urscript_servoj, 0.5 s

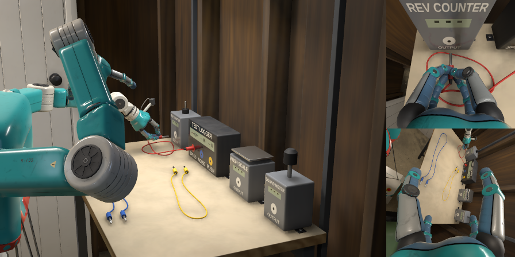R joints 84 55 -17 127 105 -82 104, 322 -81 396, 26 74 -62, 97 -18 18, 126, tips 0 -73 123, 72 0 123, 0 72 123, -72 0 123. L joints 25 83 -29 70 -93 35 -44, 550 685 56, 72 13 -69, 60 -61 51, 4, tips 0 3 120, 6 0 122, 0 -14 121, -15 0 121. Torso joints 382. Base. Camera 295 -1260 632, 19 94 -27, 98 -20 0
servoj([1.4630, 0.9599, -0.2945, 2.2187, 1.8388, -1.4365, 1.8198]) # right
rq_move(0) # right
set_thumb([0.000, -0.073, 0.123]) # right
set_index([0.072, 0.000, 0.123]) # right
set_middle([0.000, 0.072, 0.123]) # right
set_ring([-0.072, 0.000, 0.123]) # right
servoj([0.4442, 1.4485, -0.5056, 1.2240, -1.6319, 0.6049, -0.7610]) # left
rq_move(248) # left
set_thumb([0.000, 0.003, 0.120]) # left
set_index([0.006, 0.000, 0.122]) # left
set_middle([0.000, -0.014, 0.121]) # left
set_ring([-0.015, 0.000, 0.121]) # left
set_torso([0.382])
set_base([0.000, 0.000, 0.0000])

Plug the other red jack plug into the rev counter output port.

servoj([0.5220, 1.3945, -0.5173, 1.1327, -1.6298, 0.6450, -0.8260]) # left
rq_move(255) # left
set_thumb([0.000, -0.013, 0.108]) # left
set_index([-0.022, 0.000, 0.098]) # left
set_middle([0.000, 0.011, 0.104]) # left
set_ring([0.010, 0.000, 0.104]) # left
set_base([0.000, 0.000, 0.0001])
